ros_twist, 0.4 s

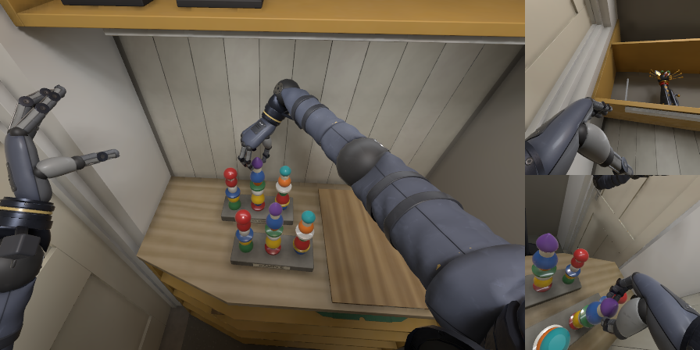R 647 -136 271, 0 0 -100, -26 97 0, 33, tips 14 23 124, 24 71 126, 7 71 126, -10 40 65, -21 39 59. L 517 183 554, 72 -69 -3, -41 -39 -82, 96, tips 15 12 123, 21 -106 124, 4 -106 125, -13 -107 122, -28 -104 102. Camera 127 -19 787, 66 -17 -73, -25 -97 0

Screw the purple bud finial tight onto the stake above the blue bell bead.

right_twist: {linear: {x: 0.000, y: -0.003, z: -0.004}, angular: {x: -0.01, y: 0.00, z: -1.31}}
right_gripper: {position: 0.016}
right_thumb: {thumb_x: 0.004, thumb_y: 0.020, thumb_z: -0.004}
right_index: {index_x: 0.000, index_y: -0.012, index_z: -0.001}
right_middle: {middle_x: -0.002, middle_y: -0.012, middle_z: -0.002}
right_ring: {ring_x: 0.000, ring_y: 0.000, ring_z: -0.011}
right_little: {little_x: 0.002, little_y: 0.000, little_z: -0.011}
left_twist: {linear: {x: 0.000, y: 0.000, z: 0.000}, angular: {x: 0.00, y: 0.00, z: 0.00}}
left_gripper: {position: 0.096}
left_thumb: {thumb_x: 0.000, thumb_y: 0.000, thumb_z: 0.000}
left_index: {index_x: 0.000, index_y: 0.000, index_z: 0.000}
left_middle: {middle_x: 0.000, middle_y: 0.000, middle_z: 0.000}
left_ring: {ring_x: 0.000, ring_y: 0.000, ring_z: 0.000}
left_little: {little_x: 0.000, little_y: 0.000, little_z: 0.000}
